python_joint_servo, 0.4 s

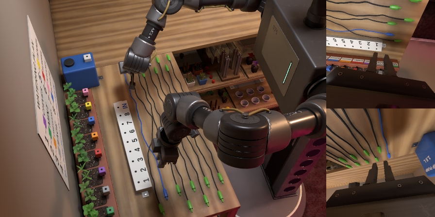R joints 98 4 -144 73 -76 7 63, 595 -333 93, 2 -62 -79, 100 4 0, 19. L joints 114 22 -125 108 -58 1 -8, 555 192 186, 23 0 -97, 1 100 0, 19. Torso joints 775. Camera 631 745 1196, -10 -60 -79, -99 17 -1
right.servo_j([1.713, 0.077, -2.514, 1.268, -1.322, 0.118, 1.093])
right.gripper.move(0.019)
left.servo_j([1.992, 0.392, -2.183, 1.886, -1.008, 0.013, -0.144])
left.gripper.move(0.019)
torso.move(0.775)

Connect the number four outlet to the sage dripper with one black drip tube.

right.servo_j([1.681, 0.069, -2.525, 1.235, -1.306, 0.111, 1.089])
left.servo_j([1.891, 0.287, -2.218, 1.796, -1.159, -0.104, 0.574])
